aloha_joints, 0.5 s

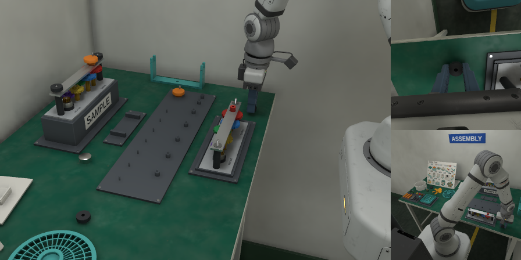R joints 42 37 122 0 21 -41, 388 -295 16, 0 0 -100, 2 100 0, 23. Torso joints 511. Base. Camera 307 709 568, 19 -82 -54, -97 -25 3
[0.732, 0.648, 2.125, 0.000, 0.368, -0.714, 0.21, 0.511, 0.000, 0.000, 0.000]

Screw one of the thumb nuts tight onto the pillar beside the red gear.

[0.634, 0.485, 2.164, -0.008, 0.498, -0.850, 0.16, 0.511, 0.000, 0.000, 0.000]
